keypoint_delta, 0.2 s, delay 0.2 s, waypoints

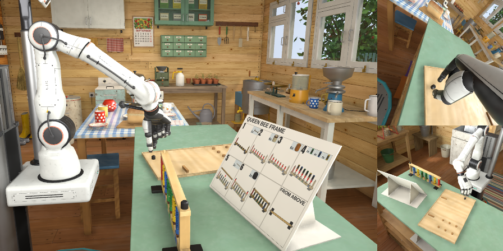R -160 414 1339, -1 100 -2, 19 2 98, 15, tips 22 41 177, 22 92 178, 9 62 106, -14 57 94, -30 56 85. Base. Camera 486, 0 23 97, 100 -1 0

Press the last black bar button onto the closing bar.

R499514502502501504502499504t500499500i500500500m500500500r500500500l500500500 B501501501
